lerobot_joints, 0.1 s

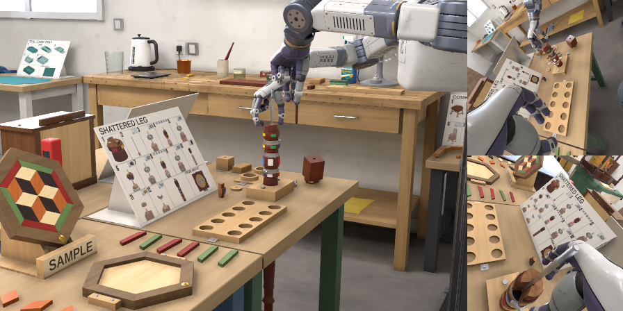R joints 43 59 -57 115 57 -54 28, 505 -189 218, -6 13 -99, 89 45 1, 57, tips 11 5 124, 21 88 126, 4 66 126, -10 41 59, -21 40 54. L joints 71 90 -66 118 -62 67 132, 400 328 371, 1 0 -100, -32 95 0, 31, tips 13 -24 124, 21 -74 125, 4 -67 125, -10 -42 57, -22 -41 51. Torso joints 818. Base. Camera 330 1827 587, 14 -96 -23, -99 -14 0
{"right_j1.pos": 43.2, "right_j2.pos": 58.9, "right_j3.pos": -57.4, "right_j4.pos": 115.4, "right_j5.pos": 56.7, "right_j6.pos": -53.8, "right_j7.pos": 28.4, "right_grip.pos": 60, "right_thumb_x.pos": 10.9, "right_thumb_y.pos": 4.6, "right_thumb_z.pos": 124.4, "right_index_x.pos": 21.0, "right_index_y.pos": 87.8, "right_index_z.pos": 125.7, "right_middle_x.pos": 4.3, "right_middle_y.pos": 65.9, "right_middle_z.pos": 125.6, "right_ring_x.pos": -9.9, "right_ring_y.pos": 41.5, "right_ring_z.pos": 59.1, "right_little_x.pos": -20.9, "right_little_y.pos": 40.5, "right_little_z.pos": 53.6, "left_j1.pos": 71.1, "left_j2.pos": 90.2, "left_j3.pos": -66.5, "left_j4.pos": 118.4, "left_j5.pos": -61.6, "left_j6.pos": 67.3, "left_j7.pos": 132.4, "left_grip.pos": 32, "left_thumb_x.pos": 12.6, "left_thumb_y.pos": -24.3, "left_thumb_z.pos": 124.2, "left_index_x.pos": 20.7, "left_index_y.pos": -73.6, "left_index_z.pos": 125.0, "left_middle_x.pos": 3.9, "left_middle_y.pos": -67.0, "left_middle_z.pos": 125.0, "left_ring_x.pos": -9.8, "left_ring_y.pos": -42.2, "left_ring_z.pos": 56.7, "left_little_x.pos": -21.9, "left_little_y.pos": -41.1, "left_little_z.pos": 51.3, "t1.pos": 817.6, "forward.pos": 0.0, "left.pos": 0.0, "turn_left.pos": 0.0}

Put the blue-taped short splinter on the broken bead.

{"right_j1.pos": 43.9, "right_j2.pos": 59.2, "right_j3.pos": -57.0, "right_j4.pos": 116.0, "right_j5.pos": 57.7, "right_j6.pos": -54.7, "right_j7.pos": 28.5, "right_grip.pos": 59, "right_thumb_x.pos": 11.6, "right_thumb_y.pos": 5.5, "right_thumb_z.pos": 124.6, "right_index_x.pos": 20.9, "right_index_y.pos": 87.7, "right_index_z.pos": 125.7, "right_middle_x.pos": 5.2, "right_middle_y.pos": 66.1, "right_middle_z.pos": 125.7, "right_ring_x.pos": -10.0, "right_ring_y.pos": 41.5, "right_ring_z.pos": 58.6, "right_little_x.pos": -20.9, "right_little_y.pos": 40.6, "right_little_z.pos": 53.8, "left_j1.pos": 71.1, "left_j2.pos": 90.1, "left_j3.pos": -66.5, "left_j4.pos": 118.4, "left_j5.pos": -61.6, "left_j6.pos": 67.3, "left_j7.pos": 132.4, "left_grip.pos": 33, "left_thumb_x.pos": 12.7, "left_thumb_y.pos": -23.8, "left_thumb_z.pos": 124.3, "left_index_x.pos": 20.7, "left_index_y.pos": -73.5, "left_index_z.pos": 124.8, "left_middle_x.pos": 4.0, "left_middle_y.pos": -66.8, "left_middle_z.pos": 124.9, "left_ring_x.pos": -10.0, "left_ring_y.pos": -42.8, "left_ring_z.pos": 57.0, "left_little_x.pos": -21.2, "left_little_y.pos": -41.1, "left_little_z.pos": 51.9, "t1.pos": 817.6, "forward.pos": 0.0, "left.pos": 0.0, "turn_left.pos": 0.0}
